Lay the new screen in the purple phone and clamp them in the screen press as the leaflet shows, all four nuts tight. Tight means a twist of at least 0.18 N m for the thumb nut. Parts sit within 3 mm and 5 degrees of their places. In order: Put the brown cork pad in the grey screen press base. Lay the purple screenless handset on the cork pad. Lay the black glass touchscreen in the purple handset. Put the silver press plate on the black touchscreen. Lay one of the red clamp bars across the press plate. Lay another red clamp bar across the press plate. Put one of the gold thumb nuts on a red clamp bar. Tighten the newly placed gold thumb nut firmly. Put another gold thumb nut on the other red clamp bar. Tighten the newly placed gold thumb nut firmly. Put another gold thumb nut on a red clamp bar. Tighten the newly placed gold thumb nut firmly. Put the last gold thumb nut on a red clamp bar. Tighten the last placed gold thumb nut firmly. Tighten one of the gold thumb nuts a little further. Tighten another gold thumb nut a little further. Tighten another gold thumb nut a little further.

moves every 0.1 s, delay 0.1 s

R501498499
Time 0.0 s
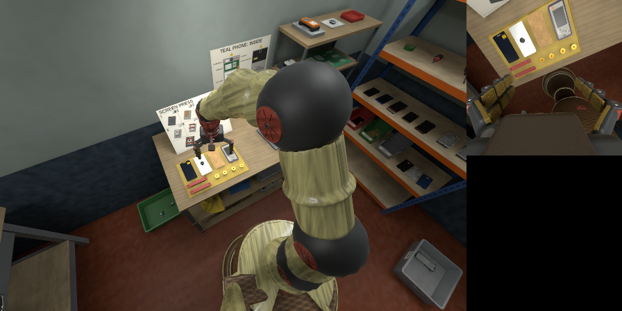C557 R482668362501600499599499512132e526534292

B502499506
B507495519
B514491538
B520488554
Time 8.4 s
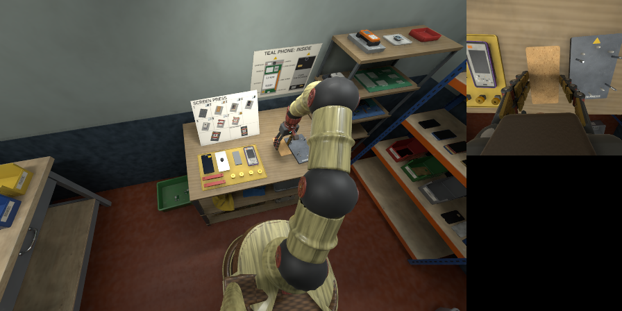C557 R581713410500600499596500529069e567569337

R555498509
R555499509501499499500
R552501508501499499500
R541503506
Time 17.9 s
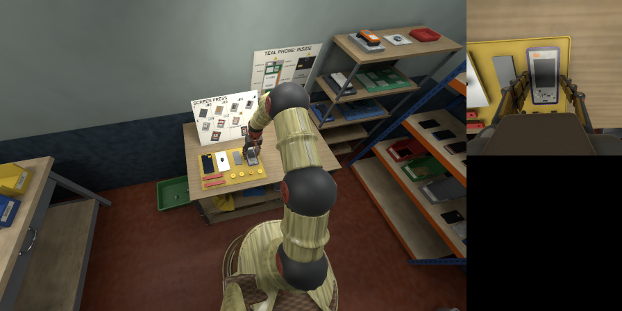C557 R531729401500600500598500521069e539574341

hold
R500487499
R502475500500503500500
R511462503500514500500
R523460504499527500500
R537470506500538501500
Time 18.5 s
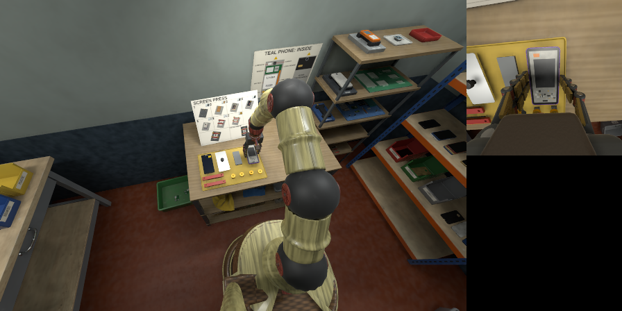C557 R533721401500600500599500514069e541569337

R548484509500544500500
R554495510500547500500
R554498511499550499500
R554498510500552499500
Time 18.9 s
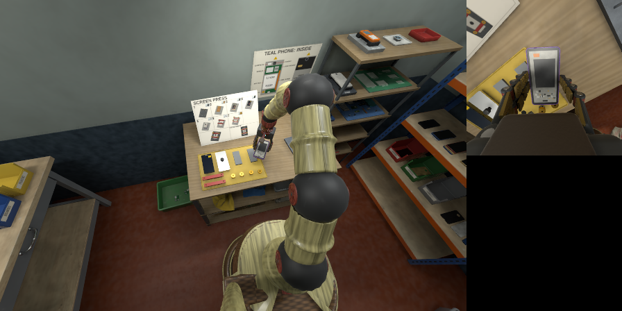C557 R549713405500600499591500457069e550565336

R553498509500554499500
R553497509501555499500
R553498509500555499500
R553498509500555499500
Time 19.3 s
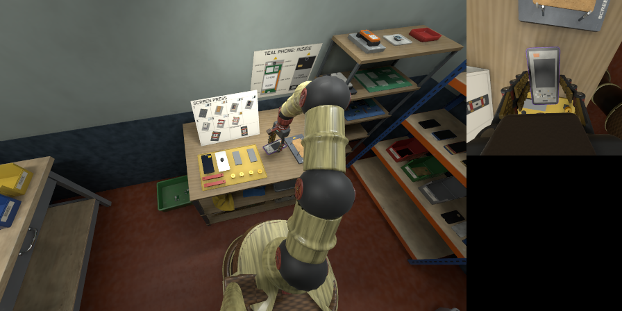C557 R570713409500600499538499407069e561568337

R553499510500555499500
R553498509501554499500
R553498510501552499500
R552498509501549499500
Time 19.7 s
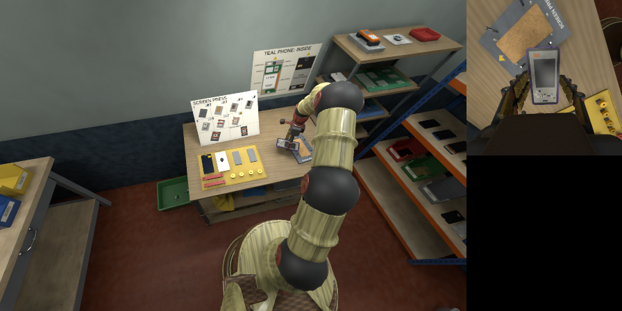C557 R591714413500600498463498407069e572573339

R550500509500547499500
R541503507500544499500
R530504505500538499500
R514504502501523499500
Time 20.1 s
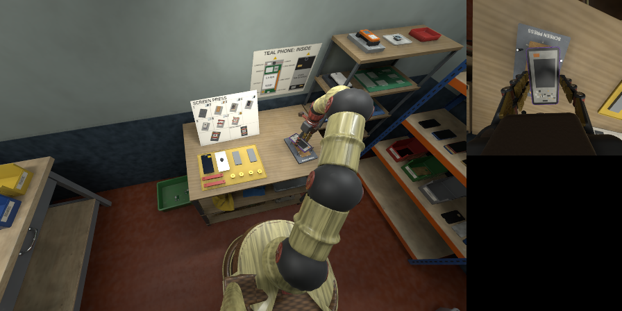C557 R611714417499600498414498450069e582580341

R504499500501509499500
R498497499
hold
hold
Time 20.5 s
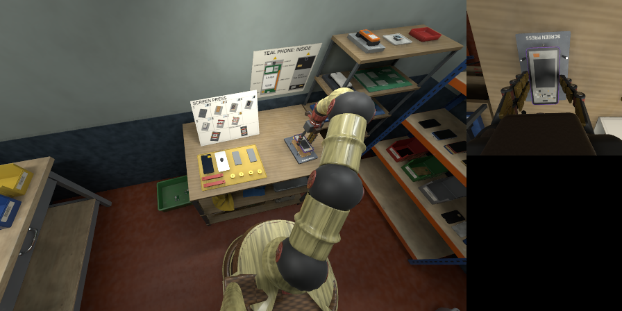C557 R614716418500600499405500468069e584581341

hold
hold
R498497499
hold
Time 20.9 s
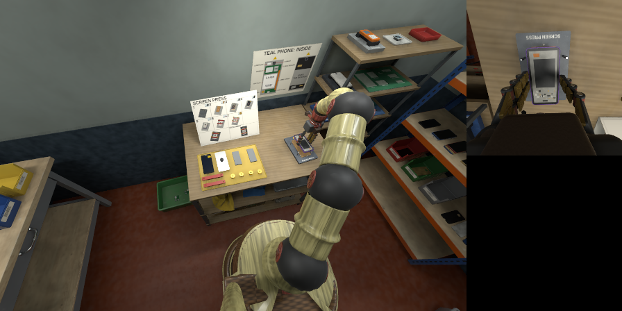C557 R615716418500600499405500468069e584582341

hold
hold
hold
R499507498
R499516497
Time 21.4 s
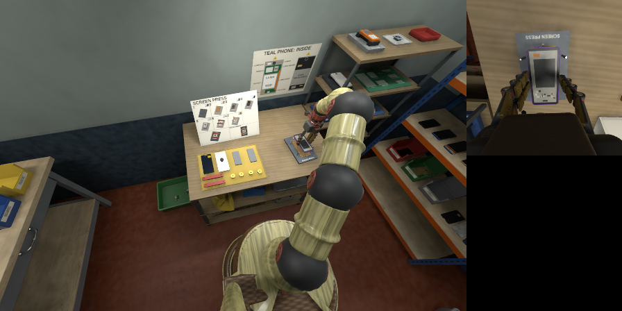C557 R614716418500600499405500468069e584582341

R499522497
R500518498
R500513498
R499508498
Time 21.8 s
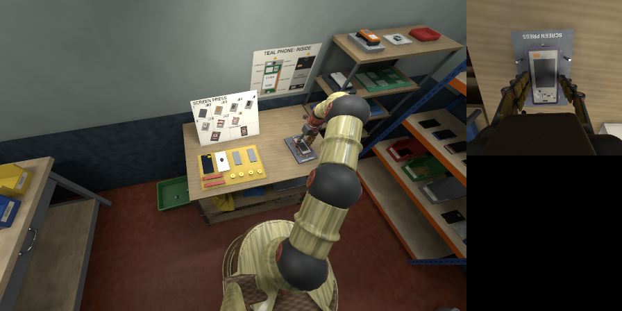C557 R614723417500600498405499468069e585586343

R499506498
R499505498
R499503499
hold
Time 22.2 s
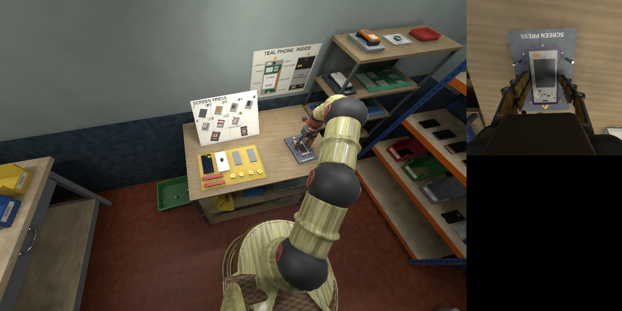C557 R614727417500600499405500468069e586589344

hold
hold
R499498498500500500514
hold
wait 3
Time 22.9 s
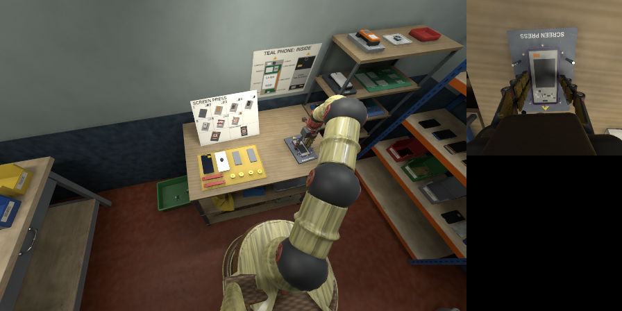C557 R614728417500600499405500468069e586589344

hold
hold
hold
hold
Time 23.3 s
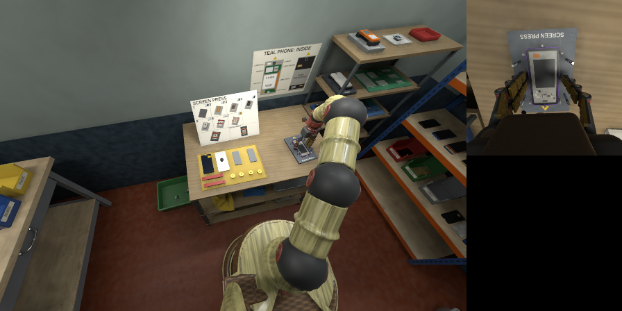C557 R614728417500600499405500468084e586589344

hold
R499487499500500500497
R498475499500499500500
R492461499501495500500
R481458495500489500500
R465467492500483500500
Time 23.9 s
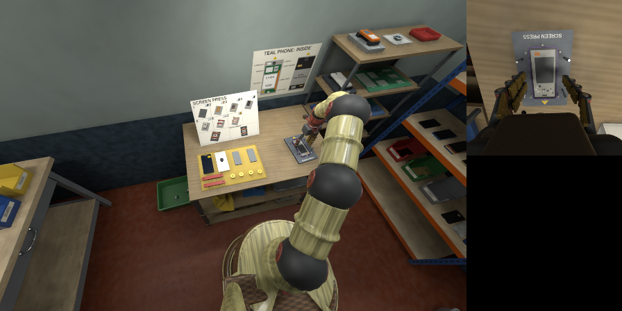C557 R613720417500600499406500466083e584583342

R451483490499478500500
R442496488499475500500
R441498489500473500500
R441498487500471501500
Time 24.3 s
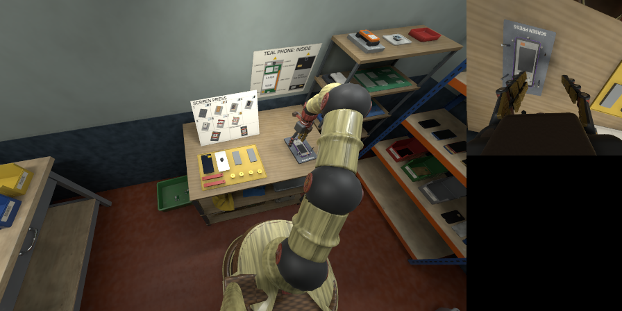C557 R597712414501600499419500441081e574573339

R442497487499470501500
R442498487499470501500
R442498488500469501500
R442499488500468501500
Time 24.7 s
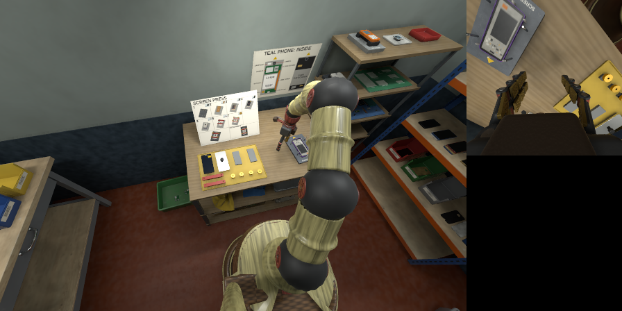C557 R574711409501600499449500414081e563568337

R442498488500467500500
R442499488500466500500
R442498489500466501500
R443499487499466501500
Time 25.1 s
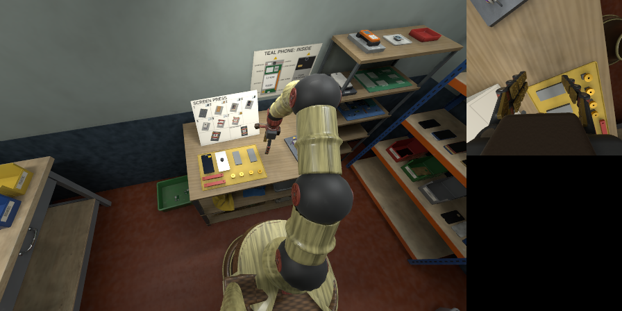C557 R551711405501600500493500400081e550564334

R443498488499466501500
R443498488500466501500
R443499488500466501500
R443499488500466501500
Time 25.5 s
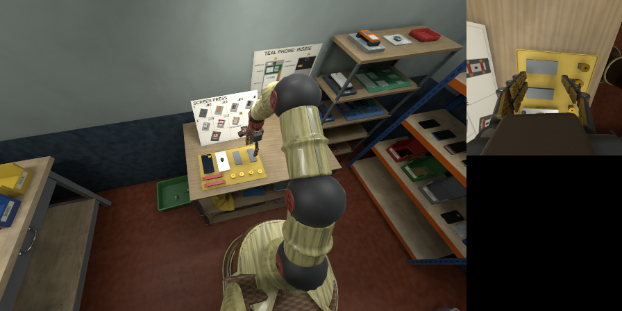C557 R528711400501600499539499408081e538563332

R443499488500466501500
R444498489500467501500
R444498488499468501500
R444498489499469501500
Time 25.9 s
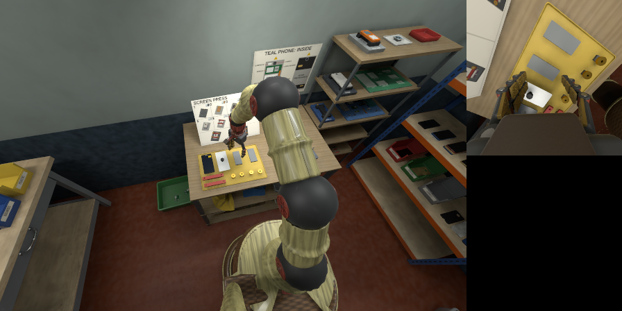C557 R506711396501600500577499436081e526563330

R443499489500469501500
R443499489500470502500
R444500487500471502500
R446505488500473501500
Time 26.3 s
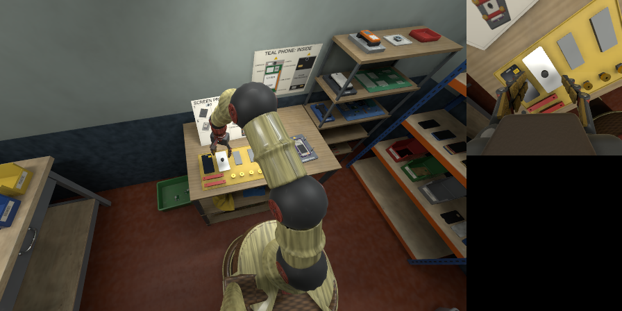C557 R483712391501600499597499475081e514565327

R451512489500474501500
R466519493500475501500
R482521496500478501500
R495514498500487501500
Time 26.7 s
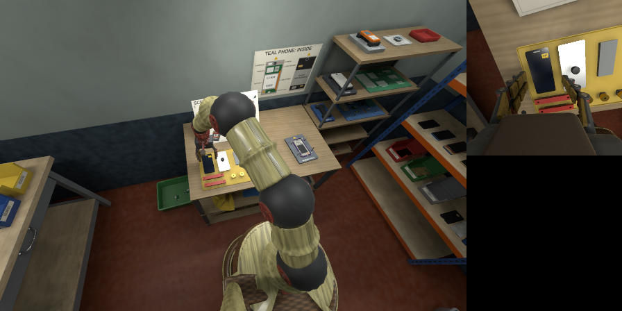C557 R464716387501600499599499512081e504571327

hold
hold
R502498499500500501500
hold
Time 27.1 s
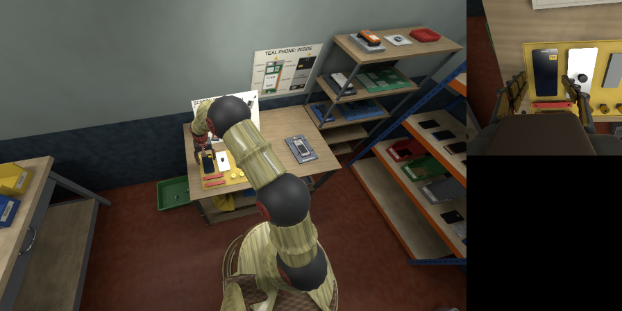C557 R462720387501600499597500523081e502574327

hold
Re495500505
hold
hold
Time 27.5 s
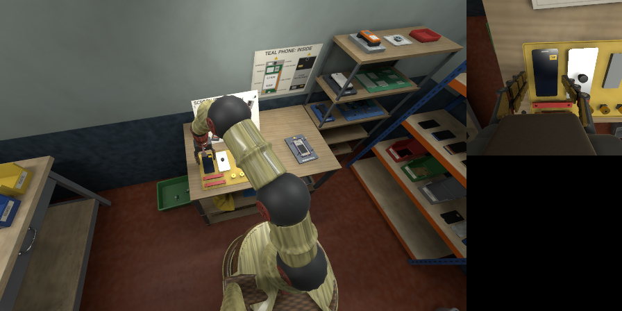C557 R462720387500600499597500524081e502574328

hold
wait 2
R502497499
R503497498
hold
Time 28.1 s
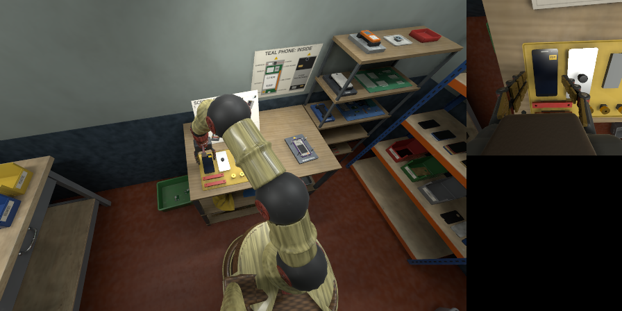C557 R463720387500600499597500524081e502574328

hold
hold
R502506499
R503513498
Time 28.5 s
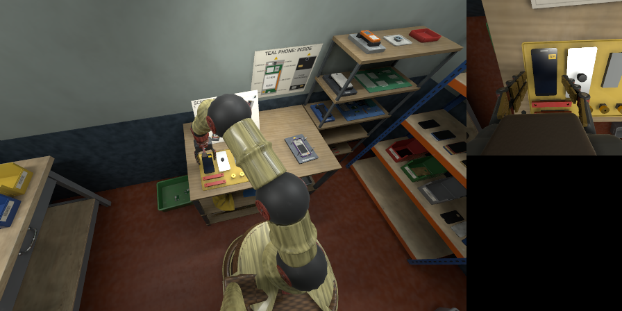C557 R463720387500600499597500524081e502573328

R503517497
R502513498
R501510498
R502508498
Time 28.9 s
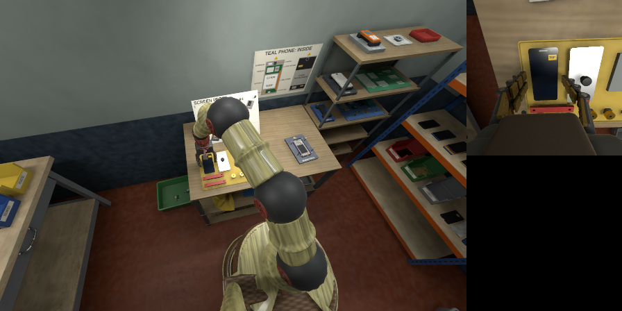C557 R464727386500600499597500524081e501577330

R501504499
hold
hold
hold
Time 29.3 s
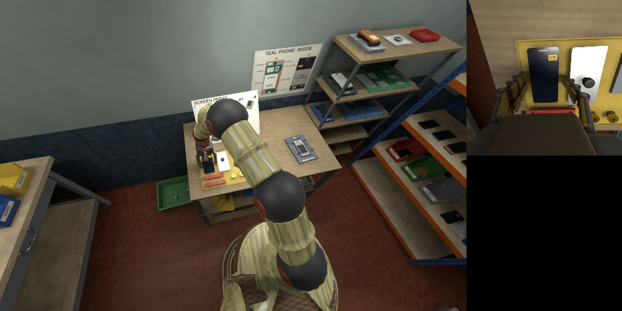C557 R464729386500600499597500524081e501579331

R501498499501500500480
hold
hold
hold
hold
